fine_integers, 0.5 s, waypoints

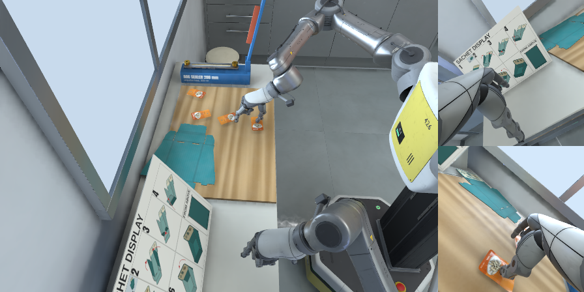R 606 -226 38, 20 4 -98, 96 18 21, 47, tips 12 8 134, 16 95 135, 7 47 81, -11 44 71. L 546 365 161, 0 0 -100, -100 0 0, 73, tips 9 10 133, 17 -112 134, 7 -47 80, -11 -43 72. Base. Camera 623 670 932, 7 -64 -76, -100 -8 -3
60635,-22600,3817,19199,23014,2408,4690,1160,779,13367,1635,9482,13543,674,4697,8061,-1096,4395,7081,54615,36465,16143,22193,-22191,-2,7350,874,1011,13301,1659,-11211,13433,663,-4707,8023,-1095,-4337,7173,0,0,0

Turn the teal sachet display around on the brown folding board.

60659,-23695,5828,19187,23013,2407,4782,1108,658,13360,1563,9459,13534,602,4696,8021,-1095,4402,7080,54635,36449,16122,22204,-22198,-8,7346,875,1002,13306,1708,-11248,13481,672,-4664,8021,-1074,-4335,7226,-3,2,5
